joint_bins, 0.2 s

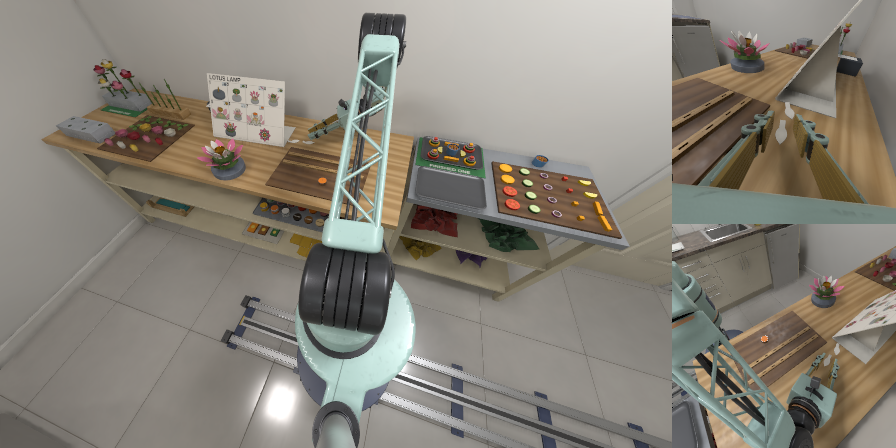R joints 82 70 68 63 79 -138, 451 -852 60, 83 33 -45, 36 -93 -1, 39. Torso joints 165. Base. Camera 2 140 745, 18 -55 -81, -95 -31 0

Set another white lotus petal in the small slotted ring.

128 130 126 129 129 127 57 128 128 128 128
